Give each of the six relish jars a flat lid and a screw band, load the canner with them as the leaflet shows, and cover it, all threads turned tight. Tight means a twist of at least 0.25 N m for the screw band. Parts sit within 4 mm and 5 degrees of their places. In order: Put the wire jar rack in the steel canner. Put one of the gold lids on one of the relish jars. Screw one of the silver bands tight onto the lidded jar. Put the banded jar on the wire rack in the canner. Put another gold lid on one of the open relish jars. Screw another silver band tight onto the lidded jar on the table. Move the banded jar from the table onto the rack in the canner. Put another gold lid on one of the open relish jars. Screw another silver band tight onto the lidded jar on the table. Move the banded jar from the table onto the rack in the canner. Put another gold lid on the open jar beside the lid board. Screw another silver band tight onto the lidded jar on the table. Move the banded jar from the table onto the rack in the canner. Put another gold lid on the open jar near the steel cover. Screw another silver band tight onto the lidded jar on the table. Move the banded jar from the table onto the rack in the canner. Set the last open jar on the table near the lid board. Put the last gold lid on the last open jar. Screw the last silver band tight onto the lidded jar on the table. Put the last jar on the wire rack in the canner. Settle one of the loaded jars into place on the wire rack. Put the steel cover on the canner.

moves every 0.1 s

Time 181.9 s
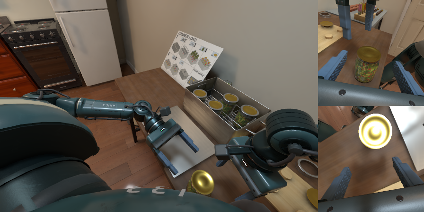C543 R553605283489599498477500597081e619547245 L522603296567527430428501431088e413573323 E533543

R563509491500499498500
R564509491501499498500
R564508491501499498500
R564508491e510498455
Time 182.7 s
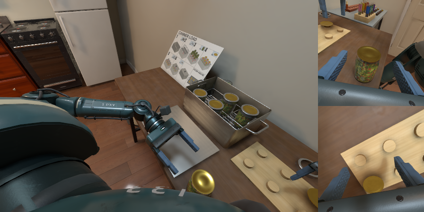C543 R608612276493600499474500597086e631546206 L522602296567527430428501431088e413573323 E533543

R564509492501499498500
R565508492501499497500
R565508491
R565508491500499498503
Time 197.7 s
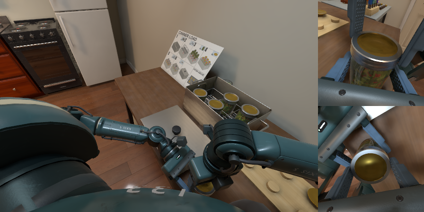C543 R534612285500600500599500515071e605560260 L535621283568527432429500429068e426588322 E533543

R500500501499556499500
R500500501499556499500
R500500501500556499500
R500501501500556498500
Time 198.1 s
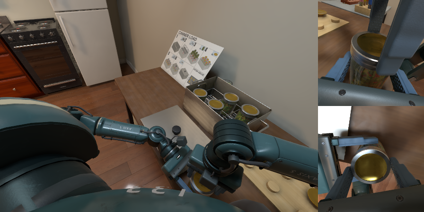C543 R534612285499600500578501437071e605564259 L535621283568527432429500429068e426588322 E533543

R501501501499554498500
R501500501499545499500
R501500500499533499500
R501500500499518499500
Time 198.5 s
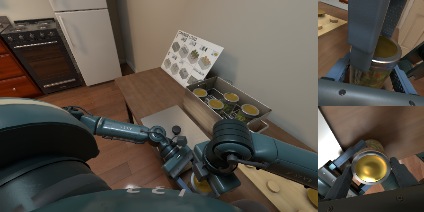C543 R534612286500600500531500405071e603568258 L535621282567527431428500431068e426588322 E533543

R500500500500507500500
hold
hold
R500500501500509500500
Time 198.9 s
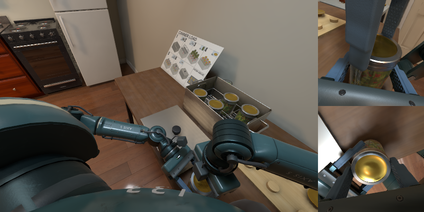C543 R534612286500600500528500404071e603568258 L535621283567527431428500430068e426588322 E533543

R500500501500516500500
R499500500500512500500
R499500500
hold
hold
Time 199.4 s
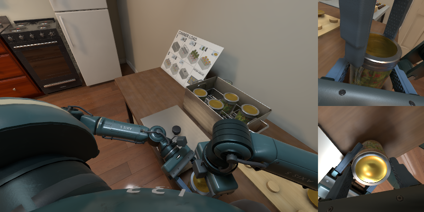C543 R534612286500600500516500401070e603569258 L535621282567527431428500431068e426588322 E533543

R499500500500502500490 L501500501500498500519
hold
hold
hold
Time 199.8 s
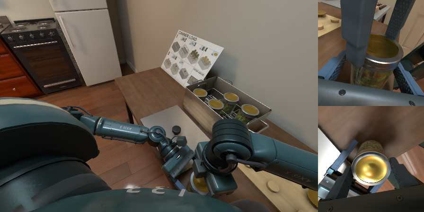C543 R534612286501600500514500401070e603569258 L535621283568527431429500430087e426588322 E533543

R500497501
R500491501
R500478500e502483505
R500464499e503466509
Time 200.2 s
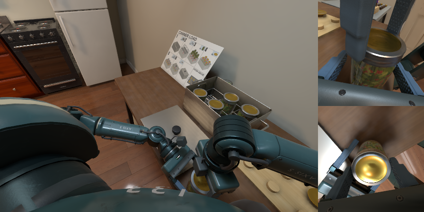C543 R534608286500600500514500401070e603566259 L535621283568527432429500429087e426588321 E533543

R501453502e506451509
R504448507500501500500e506441506
R510449515500503501500e507441499 Le500502500
R517454524500505501500e507451493
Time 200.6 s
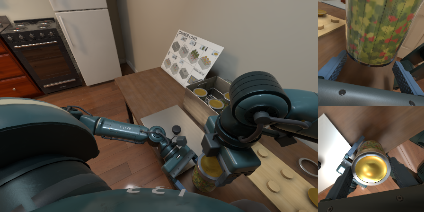C543 R536587289500600499512499401070e606543261 L535621283568527432429500429087e426588321 E533543

R524462532501507500500
R529473537501508500500
R531483541501508500500
R533492544500509500500
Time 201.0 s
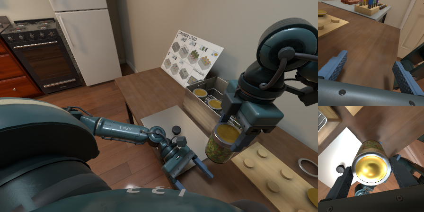C543 R547576304500600500501500400070e607534259 L535621283568527432429500429087e426588321 E533543

R533497545500509500500
R533499545501509500500
R533499544501510499500
R534499545501510499500
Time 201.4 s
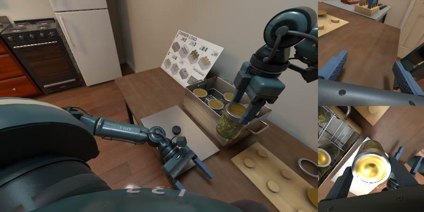C543 R561575323499600499487499401070e604534262 L535621283568527432429500429087e426588321 E533543

R532500543501509499500
R530500540501508500500
R524499532501507500500
R516499521501505499500
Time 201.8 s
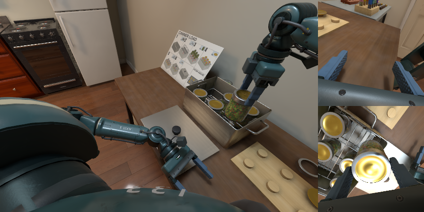C543 R574575340499600500475499403070e595533268 L535621283568527432429500429087e425588321 E533543

R508499511
R503499505
hold
hold
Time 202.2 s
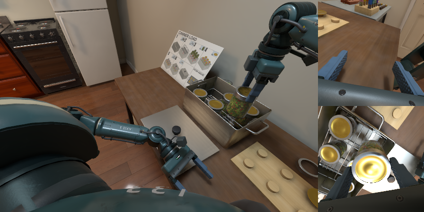C543 R576575343500600500473500404070e593533270 L535621283568527432429500429087e426588321 E533543

hold
R500504500
R501511500
R503521499
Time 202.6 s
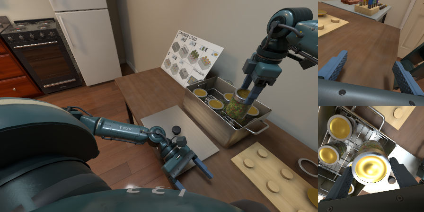C543 R576579343500600500473500404070e593534270 L535621283568527432429500429087e426588321 E533543

R503530499
R502536500
R501539500
R500539500
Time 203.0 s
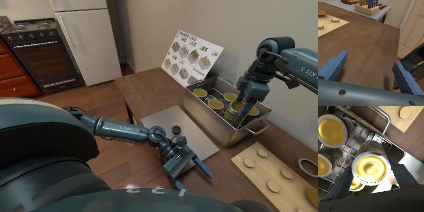C543 R577595343500600500474500404070e595542269 L535621283568527432429500429087e426588321 E533543

R500538499
R500531499
R500523499
R500513500500501500500
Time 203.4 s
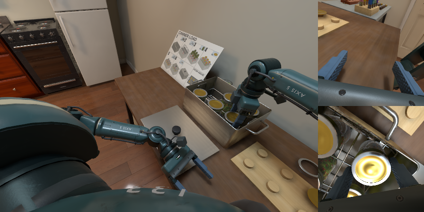C543 R577608343500600500474500404070e595549269 L535621283568527432429500429087e426588321 E533543

R499506500
R500501500500500500500
R500501500
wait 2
R500503500500500500510
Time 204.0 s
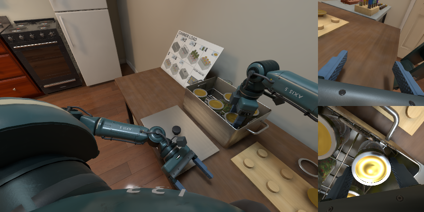C543 R577608343500600500473500404070e595550269 L535621283568527432429500429087e426588321 E533543

hold
hold
hold
R500495500 L497497502
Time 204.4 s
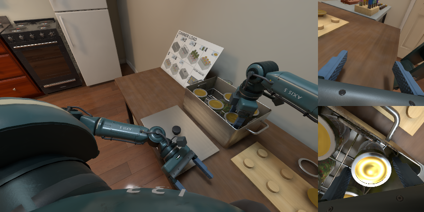C543 R577609343500600500473500404080e595550269 L535621283568527432429500429087e426588321 E533543

R500487500 L493493506
R500475500 L486484514
R500463500 L478474523
R500461500 L472465530499500502500
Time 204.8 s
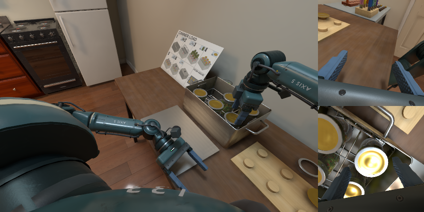C543 R577599343500600500473500404080e595545269 L529615289568527432429500429087e419583322 E533543

R499470500 L470460534499499504500
R500483500 L471464541499496511500
R500493500 L473473550498492522500
L474482556497487529500
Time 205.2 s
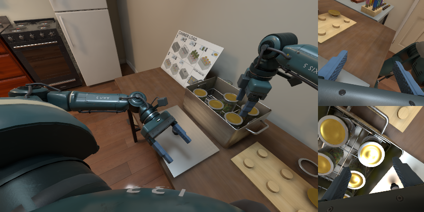C543 R577590343500600500473500404080e595541270 L517600306567538436435487425087e409566323 E533543

L475486559498484532500
L475487560499481531500
L474487562499478531500
L474487562500476529500
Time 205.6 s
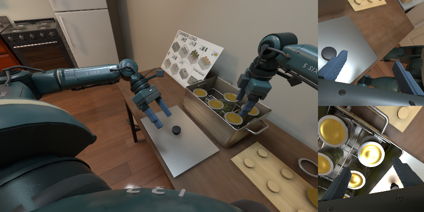C543 R577590343500600500473500404080e595541270 L505594332558565452471461413087e407556324 E533543

L474487562501474527500
L474487562503473525497
L474486563504471524500e512488511
L474486563505470522500
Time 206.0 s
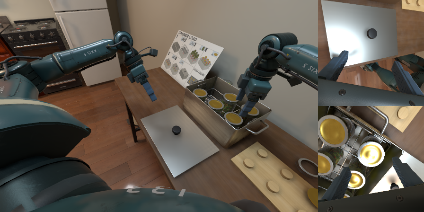C543 R577590343500600500473500404080e595541270 L493588358544586474522462410084e410551327 E533543

L474485563507469520500
L473485563508468517500
L473484563510467515500
L474485561511468513500
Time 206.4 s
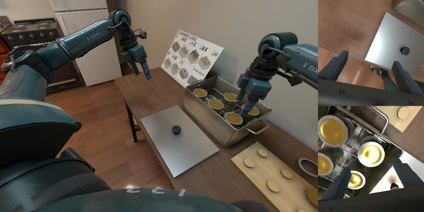C543 R577590343500600500473500404080e595540270 L481581385526596501569482430084e417547332 E533543

L476486557512470510500
L481488547511475507500
L488492532508483504500
L494496518505491502500
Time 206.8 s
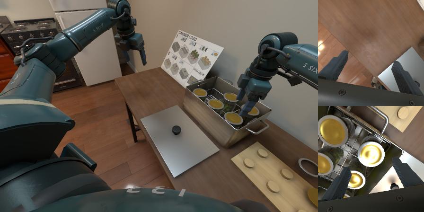C543 R577590343500600500473500404080e595540270 L472575404512597521591498458084e423545336 E533543

hold
hold
L501501500
hold
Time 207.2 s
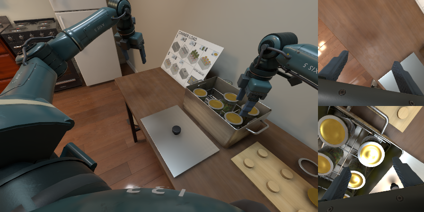C543 R577590343500600500473500404080e595540270 L471575406510597523592500461084e423544336 E533543

hold
hold
L501501501
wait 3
B500501497
